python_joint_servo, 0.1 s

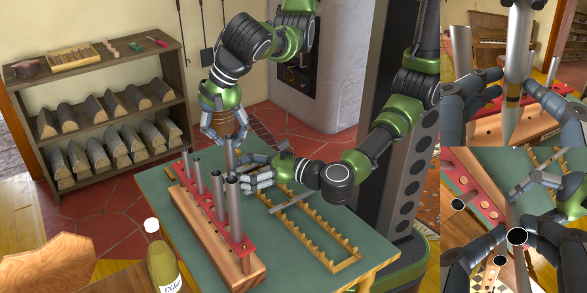R joints -45 40 73 -33 -96 -121, 554 185 298, -7 3 -100, -93 37 8, 13, tips 0 -15 145, 12 16 146, -12 15 146. L joints 21 -11 88 93 -80 -13, 544 187 207, 95 -32 1, -32 -95 1, 23, tips 0 20 145, 12 -20 147, -12 -20 146. Torso joints 629. Base. Camera 781 863 767, -24 -79 -56, -93 35 -8
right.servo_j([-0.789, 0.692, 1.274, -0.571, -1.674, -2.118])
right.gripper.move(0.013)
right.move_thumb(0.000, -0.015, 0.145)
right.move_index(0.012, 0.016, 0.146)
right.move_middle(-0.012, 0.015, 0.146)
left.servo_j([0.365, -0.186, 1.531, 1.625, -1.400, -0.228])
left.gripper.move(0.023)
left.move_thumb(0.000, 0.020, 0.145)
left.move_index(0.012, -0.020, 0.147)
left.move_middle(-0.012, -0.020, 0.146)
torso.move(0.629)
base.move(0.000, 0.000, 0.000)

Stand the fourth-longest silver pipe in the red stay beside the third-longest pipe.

right.servo_j([-0.784, 0.698, 1.271, -0.570, -1.673, -2.124])
right.gripper.move(0.000)
right.move_thumb(0.000, -0.003, 0.140)
right.move_index(0.012, 0.007, 0.143)
right.move_middle(-0.012, 0.006, 0.143)
left.servo_j([0.366, -0.190, 1.538, 1.624, -1.401, -0.225])
left.gripper.move(0.028)
left.move_thumb(0.000, 0.023, 0.145)
left.move_index(0.012, -0.023, 0.147)
left.move_middle(-0.012, -0.023, 0.146)
